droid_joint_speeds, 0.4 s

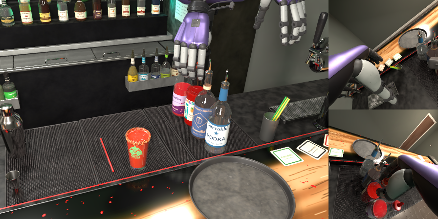R joints -49 139 39 134 61 -72 132, 637 -354 269, 5 6 -100, 80 -59 0, 33, tips 26 49 218, 37 110 219, 7 108 219, -22 108 213, -48 111 192. L joints 100 15 -83 110 -116 98 -88, 662 -41 427, 0 0 -100, -100 0 0, 168, tips 26 18 216, 37 -182 218, 7 -183 219, -22 -184 213, -49 -181 180. Torso joints 787. Camera 1722 -982 865, -77 34 -54, 37 93 5

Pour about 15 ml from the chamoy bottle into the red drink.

[0.00, 0.00, 0.00, 0.00, 0.00, 0.00, 0.00, 0.84, 0.000, 0.000, 0.000, 0.000, -0.015, 0.000, 0.000, -0.017, 0.000, 0.000, -0.017, 0.000, 0.000, -0.021, -0.002, 0.00, 0.00, 0.00, 0.00, 0.00, 0.00, 0.00, 0.00, 0.000, 0.000, 0.000, 0.000, 0.000, 0.000, 0.000, 0.000, 0.000, 0.000, 0.000, 0.000, 0.000, 0.000, 0.000, 0.000]
